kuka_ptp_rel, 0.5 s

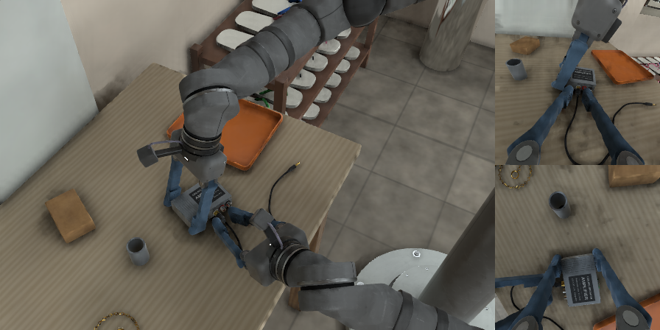R joints 69 1 -73 46 -141 81 -17, 710 31 22, 24 19 -95, 60 -80 -1, 64. L joints 22 25 -29 91 -126 50 -52, 632 64 32, 54 -72 -43, -80 -60 0, 20. Camera 623 516 764, -4 -62 -78, -100 6 0

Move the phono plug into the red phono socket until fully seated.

R: GRIP(54.2)
L: PTP_REL {A1 1.12, A2 -1.91, A3 -0.94, A4 -2.74, A5 -0.16, A6 -0.98, A7 -0.65}
